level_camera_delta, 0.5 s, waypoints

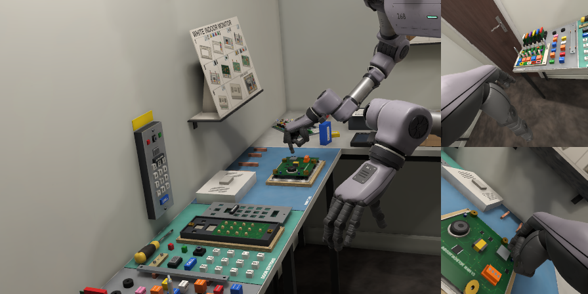R 199 633 1866, -17 99 4, -96 -17 22, 0, tips 21 44 81, 20 48 125, 5 44 74, -11 40 67, -27 37 60. L 204 483 908, 0 100 0, 93 0 36, 96, tips 15 12 123, 26 -105 124, 5 -106 125, -16 -106 122, -40 -102 103. Base. Camera 706, -3 30 95, 99 11 0

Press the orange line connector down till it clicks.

R538499485t500500500i500499500m500500500r500500501l500500500 L500500500 B500500500
